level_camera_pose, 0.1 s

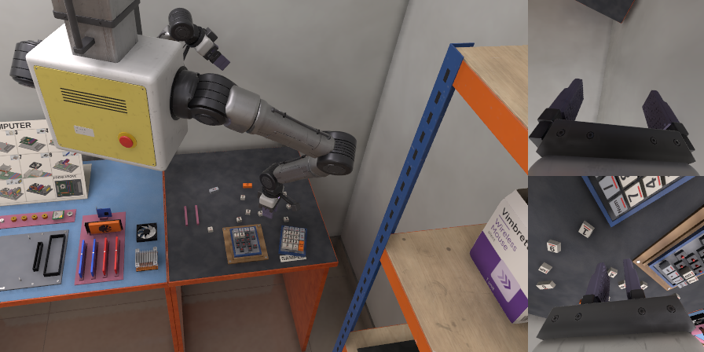R 103 1239 1090, 0 100 0, -43 0 -90, 25. L -101 781 1352, 61 74 28, -43 1 90, 94. Base. Camera 1298, 5 70 71, 100 -7 0
R526810523500600500457500410025 L475695588561574528457501590094 B500500500

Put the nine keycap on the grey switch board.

R536810532500600500435500424025
